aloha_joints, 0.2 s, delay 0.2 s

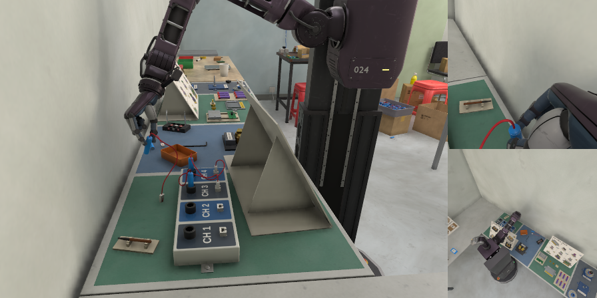R joints 0 121 -67 100 83 15 74, 299 -569 172, 24 27 -93, 68 -73 -3, 4, tips 12 27 104, 14 49 106, 6 38 53, -9 36 47, -19 35 43. Torso joints 688. Base. Camera 976 -340 460, -91 -6 -41, -6 100 0
[0.006, 2.120, -1.176, 1.748, 1.440, 0.259, 1.286, 0.05, 0.012, 0.027, 0.104, 0.014, 0.049, 0.106, 0.006, 0.038, 0.053, -0.009, 0.036, 0.047, -0.019, 0.035, 0.043, 0.688, 0.000, 0.000, 0.000]

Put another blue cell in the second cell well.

[-0.062, 1.880, -1.027, 1.662, 1.232, 0.478, 1.492, 0.00, 0.014, 0.042, 0.099, 0.016, 0.034, 0.100, 0.006, 0.038, 0.053, -0.009, 0.036, 0.047, -0.018, 0.035, 0.042, 0.688, 0.000, 0.000, 0.000]
